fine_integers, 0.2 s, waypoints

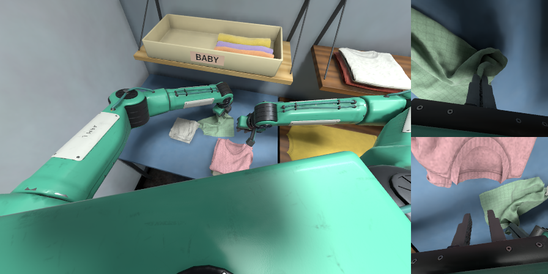R 448 -261 118, 33 6 -94, 29 94 16, 28. L 613 -210 61, 22 -16 -96, 57 -78 26, 2. Base. Camera 121 -15 687, 49 -9 -87, -18 -98 0
44846,-26061,11790,4456,27778,1626,2784,61288,-20984,6093,27543,9258,2359,227,0,0,0

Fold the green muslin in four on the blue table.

45517,-25937,11211,4482,28073,1414,2784,61443,-20242,6762,26532,10667,1955,308,3,4,-3
